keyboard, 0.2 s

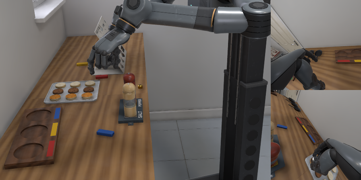R -166 552 1625, 0 100 1, -86 1 -52, 18, tips 18 30 123, 25 65 125, 6 64 124, -14 43 57. L -120 389 1058, -12 98 17, 77 -1 63, 46, tips 17 -4 124, 27 -88 125, 6 -44 75, -13 -40 66. Base. Camera 1610, -2 41 91, 100 6 0

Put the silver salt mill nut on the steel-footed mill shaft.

R> d11 r1 s32 q8 x15 L> x1
